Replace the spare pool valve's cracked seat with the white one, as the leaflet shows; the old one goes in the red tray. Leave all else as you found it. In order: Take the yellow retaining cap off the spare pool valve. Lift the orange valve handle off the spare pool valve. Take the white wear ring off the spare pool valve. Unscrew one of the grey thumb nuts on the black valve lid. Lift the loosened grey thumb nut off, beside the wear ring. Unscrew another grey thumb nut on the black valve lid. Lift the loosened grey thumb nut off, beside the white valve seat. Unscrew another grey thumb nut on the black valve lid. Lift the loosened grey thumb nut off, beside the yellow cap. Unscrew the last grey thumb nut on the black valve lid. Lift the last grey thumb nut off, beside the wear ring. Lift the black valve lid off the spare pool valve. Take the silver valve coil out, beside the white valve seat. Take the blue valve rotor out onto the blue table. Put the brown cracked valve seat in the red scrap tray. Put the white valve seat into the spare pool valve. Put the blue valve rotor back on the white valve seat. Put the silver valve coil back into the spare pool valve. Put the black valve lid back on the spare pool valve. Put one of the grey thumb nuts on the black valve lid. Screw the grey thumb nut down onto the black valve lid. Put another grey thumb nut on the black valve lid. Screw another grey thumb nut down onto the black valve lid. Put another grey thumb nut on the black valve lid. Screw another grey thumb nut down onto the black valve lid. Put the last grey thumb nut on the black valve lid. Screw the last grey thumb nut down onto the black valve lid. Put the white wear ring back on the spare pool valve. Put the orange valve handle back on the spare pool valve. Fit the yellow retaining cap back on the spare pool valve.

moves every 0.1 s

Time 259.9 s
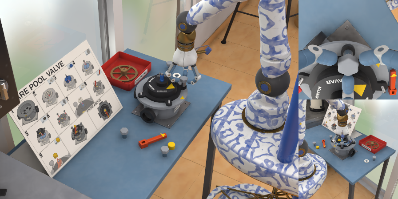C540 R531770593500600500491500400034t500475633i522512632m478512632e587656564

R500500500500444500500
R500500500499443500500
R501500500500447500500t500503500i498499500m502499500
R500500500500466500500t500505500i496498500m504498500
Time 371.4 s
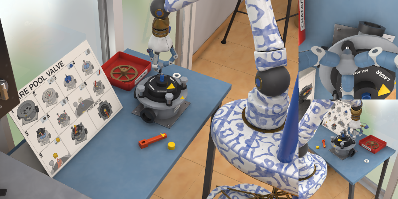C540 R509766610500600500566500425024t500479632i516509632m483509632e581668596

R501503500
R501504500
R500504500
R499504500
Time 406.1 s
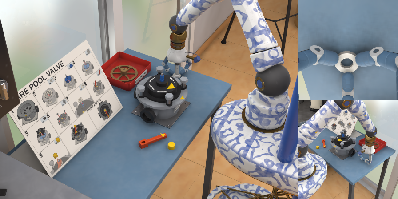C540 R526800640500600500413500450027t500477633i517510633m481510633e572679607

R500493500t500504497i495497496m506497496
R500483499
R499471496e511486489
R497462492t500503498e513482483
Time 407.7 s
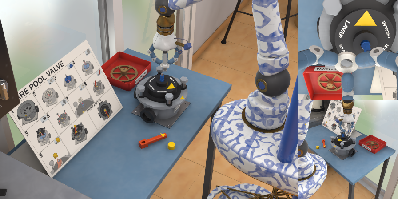C540 R512755595500600500413500450027t500477632i517510633m481510633e582658572

R493502480t500503498i496496497m506498496
R497506490
R499509496
R499509499m506498497
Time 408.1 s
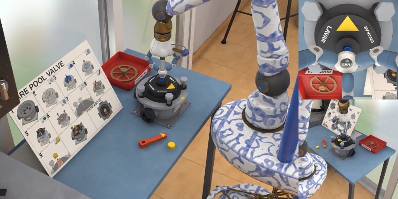C540 R510758589500600500413500450028t500476632i518509633m481510632e581658572

R500506501
hold
R500500500
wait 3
R500500500
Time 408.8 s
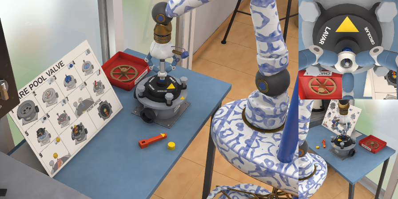C540 R510759589500600500413500450028t500476632i518509633m481510632e580658572

R499501500
R499502500
R499504500
R500505500
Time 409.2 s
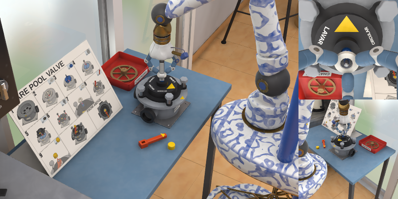C540 R510760589500600500413500450028t500476632i518509633m481510632e580659573

R500505500i495497497m505497497
R500505500
R500505500
R500505500
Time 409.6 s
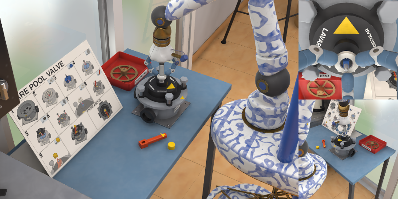C540 R510763589500600500413500450028t500476632i518509633m481510632e579659574

R501505500
R501506500
R500505500
R499505500
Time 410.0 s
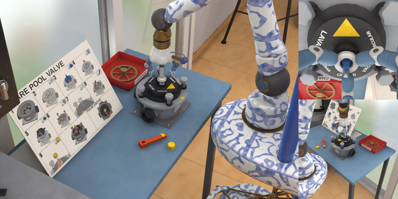C540 R510765589500600500413500450028t500476632i518509633m481510632e578660574

R500505500
R500504500
hold
Rt500505498i495497497m505497497
Ri494496497m506496497
Rt500506498i493496496m507496496
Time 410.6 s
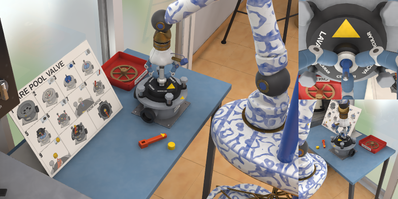C540 R510766589500600500413500450027t500476632i517509632m481510632e577660575

R500500500
hold
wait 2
R500500500
hold
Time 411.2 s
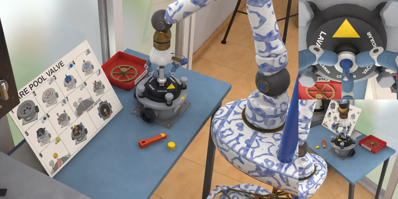C540 R510766589500600500413500450027t500476632i517509632m481510632e577660575

hold
hold
R500501500t500504498i496497497m505497497
R500502500500499500500t500501499i499499499m502499499
Rt500499500i501500500m499500500
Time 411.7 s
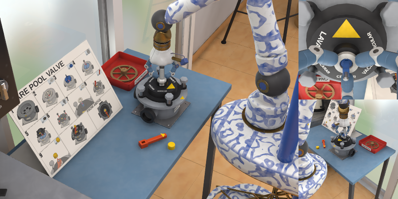C540 R510766589500600500414500449027t500476632i517509632m481510632e577660575

Rt500498500i501501500m499501500
Rt500497500i502501500m498502500
Rt500497500i503502500m497502500
R500497500t500494500i508505500m494504500
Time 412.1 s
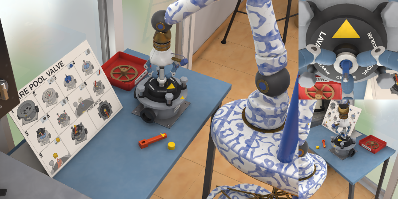C540 R510766589500600500414500449033t500473632i519511632m478511632e577660575

R500492500500501500500t500496501i507504501m495503501
R500485500i505503501m497503501
R500480500
R500475500t500501500i501501500
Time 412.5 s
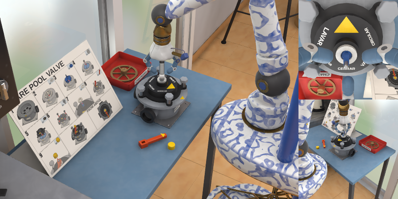C540 R510759589500600500413500450043t500469633i525514633m474515633e579659573

R500473500
R500477500
R500484500
hold
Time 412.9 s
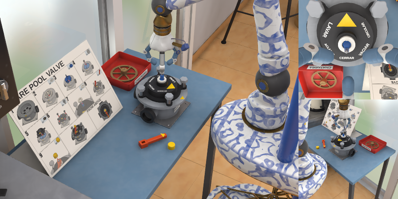C540 R510751588500600500413500450043t500470633i526515633m474515633e583657569

R500498500
hold
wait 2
Rt500494505i505503505m494503505
Rt500479513i519511514m480511514
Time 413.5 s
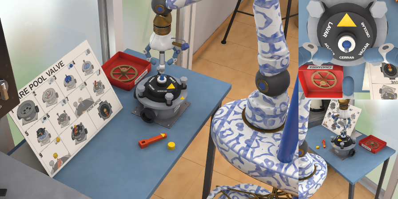C540 R510751588500600500413500450051t500466637i529517636m471517636e583657569

Rt500465514i530518514m470518514
Rt500461508i534520508m466520508
Rt500471501i527516501m473516501
Rt500483498
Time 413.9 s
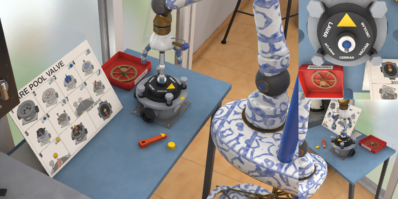C540 R510751588500600500413500450140t500423648i568539648m432539648e583657569

hold
hold
R498497495t500505500i498499500m502498500
R496495488500498500500t500513500i493496500m508496500
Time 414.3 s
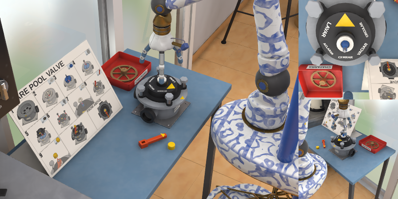C540 R509750587500600500414500450142t500422647i569540647m431540647e583657569

R494495483500496500500t500513500i490494500m510494500
R493497480500495500500t500509499i491495499m509495499
R493498479500494500500t500505499i491495499m508495499
R493499478500492500500t500504500i491494500m509495500
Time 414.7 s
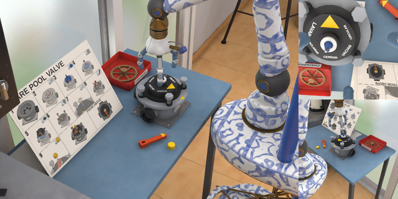C540 R507748578500600500418500443115t500435646i556533647m443533647e582657567

R493500478500490500500t500504500i490494500m510494500
R493501479499489500500t500505500i489494500m510494500
R493503479499489500500t500507500i490494500m510494500
R493504479500490500500t500508500i490494500m510494500
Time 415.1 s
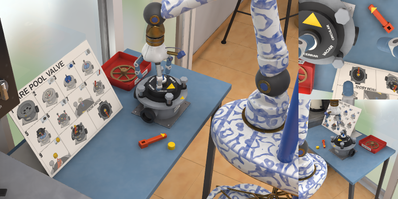C540 R504749569501600500428500430091t500442646i544525647m455526647e580657567

R493504479500490501500t500508500i490494500m510494500
R493505479500489501500t500508500i490494500m510494500
R493506479500489500500t500508500i490494500m510494500
R493508480500489500500t500510500i489494500m511494500
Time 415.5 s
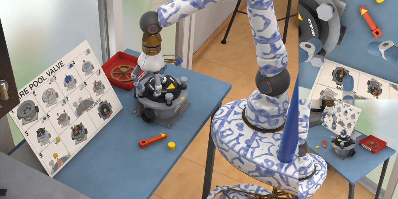C540 R501752559500600500441500419065t500452646i532518647m467519647e576658567

R493509480499490500500t500512500i495497500m505497500
R494510481499490500500t500512500i496498500m505497500
R494512482500489500500t500512500i498499500
R494513483500489500500t500502500i494497499m506497499
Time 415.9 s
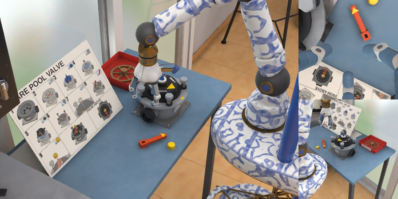C540 R498757551500600500455500411047t500467647i527515647m474515647e571660568

R494514484500489500500t500501500i499499500m501500500
R495515484500489500500t500501500i499499500m501500500
R496517485500490500500t500506499i496498499m504497499
R496518487500489501500t500502500i501501500m499500500
